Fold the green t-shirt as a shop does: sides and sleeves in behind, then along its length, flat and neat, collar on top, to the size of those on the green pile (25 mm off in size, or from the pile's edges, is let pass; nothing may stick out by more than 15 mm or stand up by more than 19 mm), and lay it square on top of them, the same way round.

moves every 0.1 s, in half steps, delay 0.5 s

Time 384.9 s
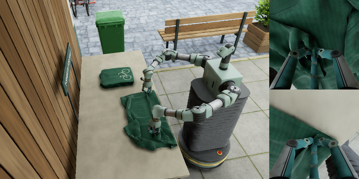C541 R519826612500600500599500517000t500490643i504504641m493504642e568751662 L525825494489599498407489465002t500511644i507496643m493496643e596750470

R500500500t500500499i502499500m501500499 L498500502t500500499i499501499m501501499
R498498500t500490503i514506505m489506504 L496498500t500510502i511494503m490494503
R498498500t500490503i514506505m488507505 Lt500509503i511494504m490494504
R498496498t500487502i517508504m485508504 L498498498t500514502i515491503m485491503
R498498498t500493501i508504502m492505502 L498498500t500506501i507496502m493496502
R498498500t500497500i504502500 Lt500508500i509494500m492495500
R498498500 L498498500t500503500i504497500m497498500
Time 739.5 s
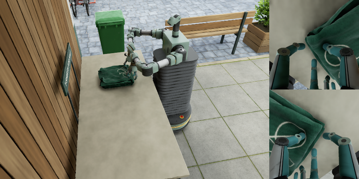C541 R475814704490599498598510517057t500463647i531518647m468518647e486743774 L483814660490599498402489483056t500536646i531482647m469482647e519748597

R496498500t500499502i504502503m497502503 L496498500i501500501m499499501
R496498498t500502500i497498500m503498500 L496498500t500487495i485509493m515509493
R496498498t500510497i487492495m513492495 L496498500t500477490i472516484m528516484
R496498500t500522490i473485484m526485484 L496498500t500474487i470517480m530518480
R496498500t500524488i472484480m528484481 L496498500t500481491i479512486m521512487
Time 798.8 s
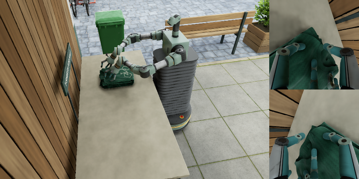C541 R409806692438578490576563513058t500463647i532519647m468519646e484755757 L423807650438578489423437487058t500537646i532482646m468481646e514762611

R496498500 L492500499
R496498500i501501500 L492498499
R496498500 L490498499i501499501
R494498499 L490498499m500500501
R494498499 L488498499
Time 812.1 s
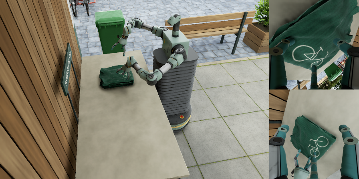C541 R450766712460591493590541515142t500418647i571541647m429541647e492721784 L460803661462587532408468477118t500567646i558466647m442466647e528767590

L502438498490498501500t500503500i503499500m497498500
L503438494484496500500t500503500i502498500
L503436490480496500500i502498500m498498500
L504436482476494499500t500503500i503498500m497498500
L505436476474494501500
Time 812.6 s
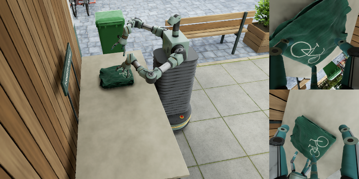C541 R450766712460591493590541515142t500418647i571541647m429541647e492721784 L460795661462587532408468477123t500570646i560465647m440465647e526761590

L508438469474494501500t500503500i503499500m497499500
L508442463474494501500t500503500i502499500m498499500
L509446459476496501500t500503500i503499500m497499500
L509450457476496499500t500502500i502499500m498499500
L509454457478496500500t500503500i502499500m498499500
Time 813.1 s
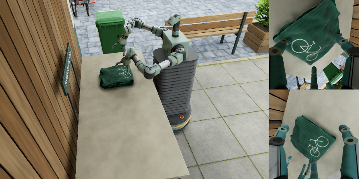C541 R450766712460591493590541515142t500418647i571541647m429541647e492721784 L460783659461589523409466479133t500574646i564462646m436463647e523749591

L509458457480496500500i502499500m498499500
L508464461484496500500i502499500
L508470465486496500500m499499500
L507480477
hold
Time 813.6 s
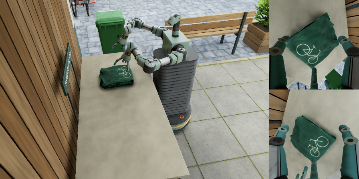C541 R450766712460591493590541515142t500418647i571541647m429541647e492721784 L461773652460591506409461482142t500579646i569460646m431460647e523735592

L503494494
L502496498498500500500
hold
hold
R504500500496498500500t500501500i499499500m501500500 L504502498504502502500t500499500i498501500m502501500
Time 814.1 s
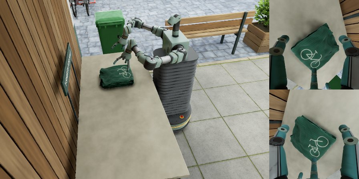C541 R450766712460591493590541515142t500418647i571541647m429541647e492721784 L462766644460591494410460484142t500582646i571459646m429459646e524727591

R504506500492498499500t500506502i493496503m507496503 L506506499508502503500t500497500i497502500m503502500
R506510501488496499500t500504500i497499500m503499500 L506510497514502504500t500494502i493504503m507504503
R506514501484496500500t500507502i491495503m509495503 L506514499516504504500t500496500i497502500m503502500
R506516501482496500500t500500499i501500498m499500498 L506516499520504504500t500495502i492504502m507504502
R506518501478496500500t500502501i497498501m503498501 L506518497519504506500t500488503i483510504m516510504
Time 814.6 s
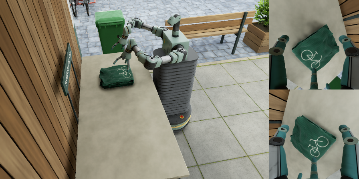C541 R450766712460591493590541515142t500418647i571541647m429541647e492721784 L462766643460592493410460484142t500582646i571459646m429459646e525727591

R506518503478496498500t500512502i485491503m515491503 L506518497521504506500t500498500i500500499m500500499e517560474
R506520503476496497500t500503499i499499499m502499499e512544538 L508522497523504507500t500494501i493504501m508504501
R506524503474494497500t500501498 L508524497525506507500t500505498i506496497m493496497
R506522501472494499500t500498497i506503496m495503496 L507524495525506509500t500500498i502499497m498499497
R508526501472494499500t500502499i501501498m500500498 L509524495527506509500t500498498i502499498
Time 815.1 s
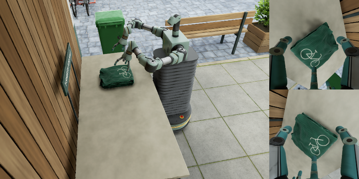C541 R451768712461591485590541514133t500424648i564537649m436537649e493725788 L462768643458591501410459483133t500576647i564463648m435463648e527732587

R508526503470494499500t500505500i495497499m502499499 L507526495527506509500t500494499i499501499m501501499
R508528503470494499500t500506500i496498500m504498500 L508528497529506507500t500494500i496502500m504502500
R506528503468494498500i496498500m505498500 L506530497531506508500t500495500
R506530503468492496500t500502500i496498500m505498500 L506530497531506508500t500498500i496502500m504502500
R506532503468492496500t500505500i493496500m504497500 L506530497531508510500t500495500i496502500m507504500
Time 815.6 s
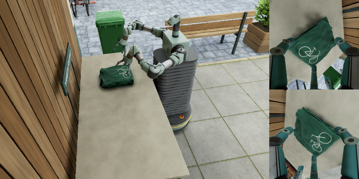C541 R451773712463587469590542510126t500429647i562535648m439535647e495734796 L463773643455588517412458479123t500571648i559466648m440465648e531743581

R506532503468492496500t500508500i496498500m504497500 L506530497531508510500t500493500i496502500m504502500
R506530503468494498500i496498500m504497500 L506530497531508510500t500499500i496502500m504502500
R504530502472494497500t500501500i496498500m505498500 L506530499528506505500t500499500i496502500m503502500
R504530502476494495500t500499500i497498500m503498500 L506530499524506503500i497502500m503502500
R504528502481494494500t500501500m502499500 L506530499520506500500t500498500
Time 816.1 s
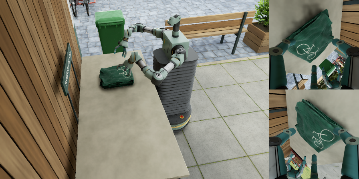C541 R452779712466580450591542505114t500435647i557533647m444533647e500745804 L464779643452580536413458474113t500564647i556468647m443467647e539756575

R504530502483494494500t500501500i496498500m505497500 L504530498518504500500t500499500i497502500m503502500
R504528500483496494500t500508500i487493500m513493500 L504528498518504500500t500491500i488507500m512507500
R504526502485496494500t500501500i497498500m503499500 L504526498518504500500t500498500i497502500m503502500
R504526502485496494500i503502500m496502500 L504526498516504500500i503499500m497499500
R504524502485496494500i507504500 L504524498516504500500
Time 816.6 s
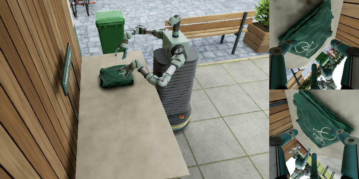C541 R453785712470569434591541501100t500441647i550529647m450529646e506755811 L465785643450569553413460471101t500560647i550471647m450471647e547768572

R504522500487496494500 L504522500514504500500
R504520500487496494500 L504522500514504500500
R504518500488496497500 L504520500512504501500
R504518500488496497500 L504518500512504501500m500499500
R502516500490496497500 L502516500510504501500
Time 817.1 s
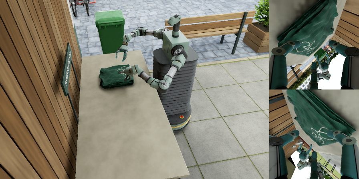C541 R454791712476562425593537500090t500445647i544526647m456526647e509761813 L465791643452562562412464469090t500555647i545474647m455474647e551774572

R502516500492498497500 L502514500510504499500
R502514500494498497500 L502514500
R502514498 L502514502
R504516496 L502516504
R505518494 L501518506
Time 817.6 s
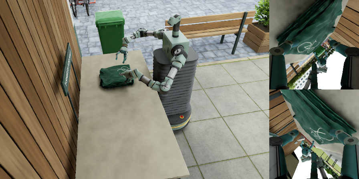C541 R454795712480556420594534500097t500443647i549528647m451528647e511766813 L466795643454556569411467468097t500556647i549472647m451472647e554780573

R505518492 L501518508
R503518492 L501518508
R503516490 L501516510
R503514490 L501514510
R505508491 L501508510
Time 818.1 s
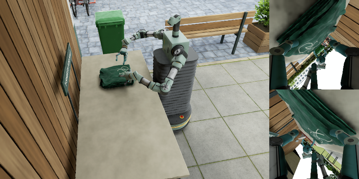C541 R454798711482553417595532500097t500443647i549528647m451528647e512769813 L466798644456553572411468468097t500556647i549472647m451472647e555782574

R505502491 L501504510
R505498491 L501500508
R503498490 L501498510
R503498490 L501496510
R503498490 L501496512
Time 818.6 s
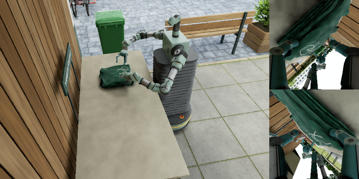C541 R454802710482553417595532500097t500443647i549528647m451528647e512772812 L465802645456553572411468468097t500556647i549472647m451472647e555785575

R503496490 L501496512
R505496489 L501498512
R506498487e491498491 L498498514
R506498487e491498491 L498498514
R506498487e491498491 L500498514
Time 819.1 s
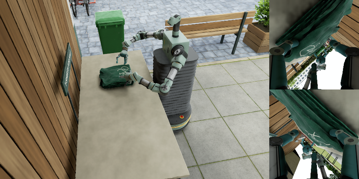C541 R455803708482553417595532500097t500443647i549528647m451528647e511772811 L465803647456553572411469468097t500556647i549472647m451472647e554786576

R503498488 L501498512
R503496488 L501498512
R503496490 L501498510
R505498491 L501498510
R505498492 L501496508
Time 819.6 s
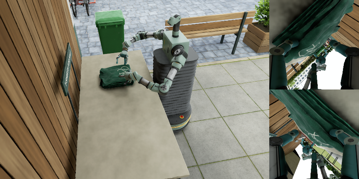C541 R455803706482553417595532500097t500443647i549528647m451528647e510772810 L465803649456553572411469468097t500556647i549472647m451472647e553786577

R504494496 L502492504
R502488500 L502488500i500499500
R502484504 L502486496
R501484508 L503484492
R500486514 L506484487
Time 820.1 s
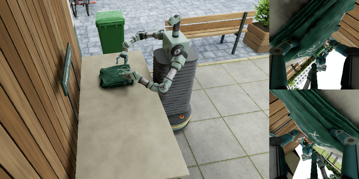C541 R455803704482553417595532500097t500443647i549528647m451528647e509772809 L464803652456553572411468468097t500556647i549472647m451472647e552786578

R498486518 L506486481
R497486524 L507488475
R497486526 L507488473
R497486526 L507486473
R499486526 L507484473
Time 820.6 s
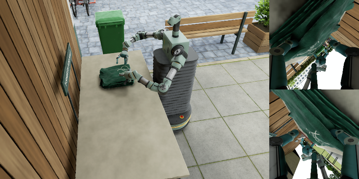C541 R455802704482553417595532500097t500443647i549528647m451528647e509771809 L464802652456553572411468468097t500556647i549471647m451472647e552786578

R499486524 L507484475
R500484522 L507484477
R498484520 L506484479
R498484518 L504484480
R498486516 L504486484
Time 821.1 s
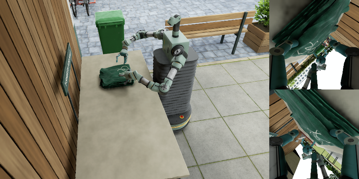C541 R455799708482553417595532500097t500443647i549528647m451528647e511770811 L465800647456553572411468468097t500556647i549471647m451472647e554784575

R500488514 L503488488
L503490492
hold
hold
R502496500
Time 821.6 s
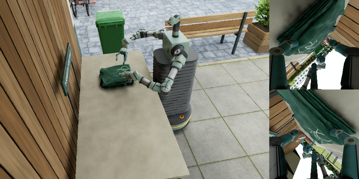C541 R454797712482553417595532500097t500443647i549528647m451528647e512768814 L466797643456553572411468468097t500556647i549471647m451472647e555782573

hold
hold
R490496497 L492498499
R478498496 L478498498
R465498492 L464500496
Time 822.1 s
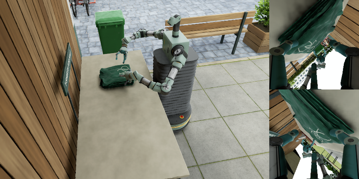C541 R454796714482553417595532500097t500443647i549528647m451528647e513768814 L466796641456553572411468468097t500556647i549471647m451472647e556781572

R455500489 L454500495
R447500488 L447500492
R441498485 L443500492
R437498485e459500449 L437498491
R433498484 L432500492
R430500482 L426500492
R427500484 L424500491
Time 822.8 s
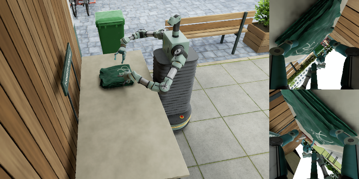C541 R449796713482553417595532500097t500443647i549528647m451528647e510768811 L461796640456553572411469468097t500556647i549471647m451471647e552781575

R427500484 L425498489
R427498484 L427500490
R431498484 L431498490
R436498483 L434498493
R441500485 L440498493
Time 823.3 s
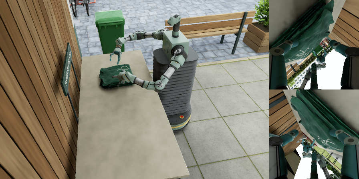C541 R436796710482553417595532500097t500443647i549528647m451528647e503769802 L448797639456553572410469468097t500556647i549471647m451471647e542780582

R445498486 L446500494
R453498489 L452498495
R461500490 L460500496
R477504491 L476504499
R489510493 L490510503
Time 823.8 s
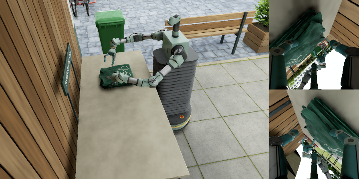C541 R421797707482553417595532500097t500443647i549528647m451528647e495769789 L433797637456553572410469468097t500556647i549471647m451471647e530776592

R501516494 L500516504
R505520492 L503518508
R505522491 L503522510
R505522491 L503522512
R505518489 L503518512
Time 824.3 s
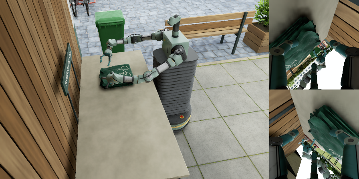C541 R412797705482553417595532500097t500443647i549528647m451528647e490767776 L423797635456553572410469468097t500556647i549471647m451471647e520769602

R505514489 L503514512
R507508489 L503508512
R507502491 L505502511
R507498491 L505498511
R505498491 L505496511
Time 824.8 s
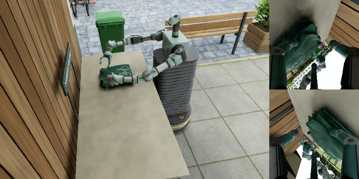C541 R411802703482553417595532500097t500443647i549528647m451528647e490769774 L422802637456553572411468468097t500556647i549471647m451471647e519770605

R505498491 L503496510
R505498491 L503496512
R505498491 L503498512
R507498489 L502496514
R508496487 L504498515
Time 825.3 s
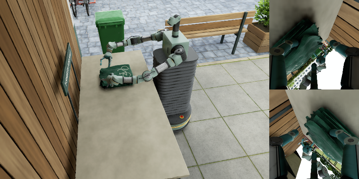C541 R411804701482553417595532500097t500443647i549528647m451528647e490770772 L422804639456553572411468468097t500556647i549471647m451471647e519772606

R508496487 L504496515
R508496487 L505498513
R508496487 L503496512
R505498489 L503498512
R505498489 L503496512
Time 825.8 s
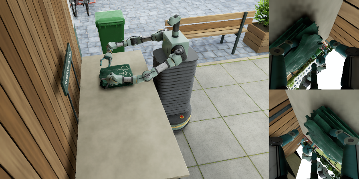C541 R412804700482553417595532500097t500443647i549528647m451528647e490771772 L422804641456553572411469468097t500556647i549471647m451471647e519772607

R505498491 L503496510i500501500
R505496492 L503496508
R504492496 L505492507
R504488500 L506488503
R504484504 L506484497i499500500
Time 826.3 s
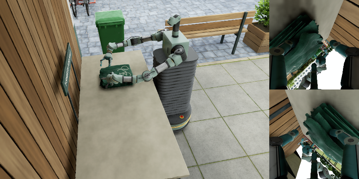C541 R412804697482553417595532500097t500443647i549528647m451528647e490771771 L421804643456553572411468468097t500556647i549471647m451471647e518773608

R503482508i500500499 L507484491
R503484512 L508484487
R502486518 L508484481
R499486524i500500501 L509486477
R499486526i500500501 L509486473e497480494
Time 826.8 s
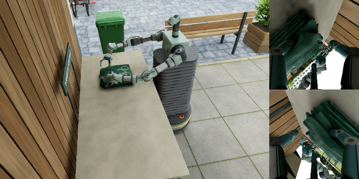C541 R412804696482553417595532500097t500443647i549528647m451528647e490771770 L421804645456553572411469468097t500556647i550472647m451471647e518773608

R499484528 L509486473
R499484526 L509484473
R499482524 L511484475
R500482522 L511482477
R502482520 L508482479
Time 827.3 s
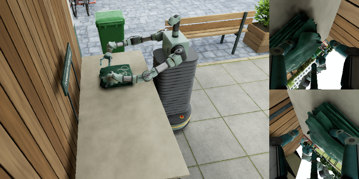C541 R412802698482553417595532500097t500444647i549528646m451528647e490770772 L422802642456553572411468468097t500556647i549472647m451471647e519772606

R502484518 L508482483
R502486516 L508484485
R502488514 L508486487
hold
R504492504
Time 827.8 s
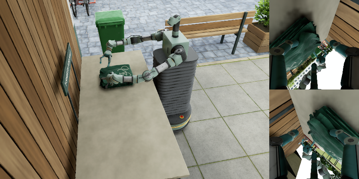C541 R411799704482553417595532500097t500444647i549528647m451528647e490768774 L422799637456553572411468468097t500556647i549472647m451471647e519769603

hold
hold
hold
hold
hold
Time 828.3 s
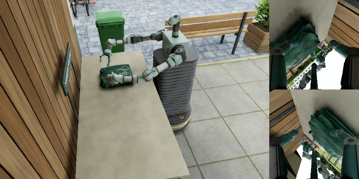C541 R411797707482553417595532500097t500444647i549528647m451528647e490767776 L423797634456553572411468468097t500556647i549472647m451471647e519767602

L508496501
hold
hold
hold
L506496503
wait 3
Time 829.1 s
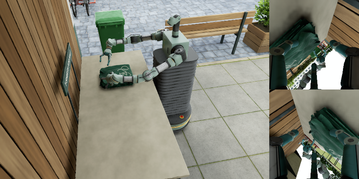C541 R411797707482553417595532500097t500444647i549528647m451528647e490767776 L423797633456553572411469468097t500556647i549472647m451471647e520768602

R512492503504502502500t500499500i501500500m499501500 L512492499496498502500t500501500i501499500m499500500
R517488506506502503500t500498500i501501500m498501500 L520488498494498501500t500502500m498499500
R523482511509504505500 L526484499490496501500
R527480511511504505500t500498500i502501500m498501500 L530478501488496501500t500503500i502499500m498499500
R531476512513504506500 L532476500486496502500t500502500
R533476512513504506500t500497500i503501500m498501500 L536476500486494502500t500503500i503498500m498499500
R535474510515506508500t500498500m498501500 L538476502484494502500
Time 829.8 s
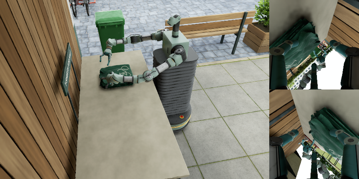C541 R411796707481554418595532500098t500443647i549528647m451528647e490767776 L424796633455554571411468468098t500557647i549472647m451472647e520768601

R537472510515506508500t500497500i503502500m497502500 L540472504482494502500t500502500i503498500m497498500
R541470511517506508500 L542470505482494502500i502499500
R541468511517506508500t500497500i503502500m497502500 L544468505480494502500t500503500i503499500m497498500
R543468511519506508500 L544468505480494502500i502499500
R543466509519508510500t500497500i502502500m497502500e509460531 L545466507478494502500t500503500i503498500m497499500
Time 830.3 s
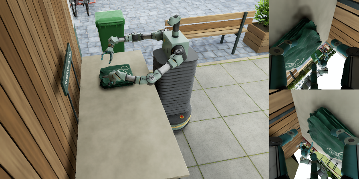C541 R416793709477559423593536500104t500440647i552530647m448530647e493766785 L429793633452559565412464468104t500560647i552470647m448470647e526770593

R545464509521508510500m498501500 L545466507478492502500t500502500
R545464507521508510500t500497500i503502500m497502500 L545464509478492502500t500503500i503498500m497498500
R547464507521508510500m498501500 L545464509476492501500
R545464507523508509500t500497500i503501500m497502500 L545464509476492501500t500504500i503498500m497498500
R546464505526506505500t500496500i503501500m497502500 L545462511472494497500t500504500i503498500m497498500
